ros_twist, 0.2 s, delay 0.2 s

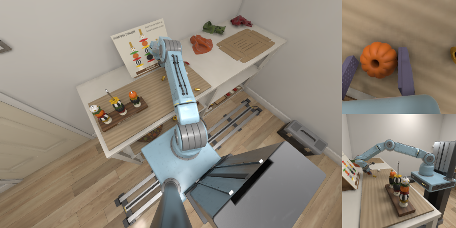R 612 -274 31, -47 -26 -84, -50 87 1, 63. Camera -8 147 702, 37 -27 -89, -58 -81 0

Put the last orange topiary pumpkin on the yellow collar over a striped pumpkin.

twist: {linear: {x: 0.000, y: 0.000, z: 0.000}, angular: {x: 0.00, y: 0.00, z: 0.00}}
gripper: {position: 0.063}
